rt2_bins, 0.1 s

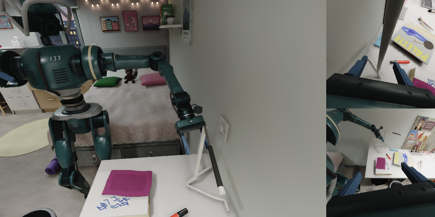R 327 -49 525, 17 85 -50, 94 0 33, 110. L 480 644 237, 69 17 -71, 17 -98 -7, 72. Camera 916 472 655, -88 9 -46, 12 99 -4

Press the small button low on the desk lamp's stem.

0 128 128 128 128 128 128 0 129 127 114 126 126 129 158
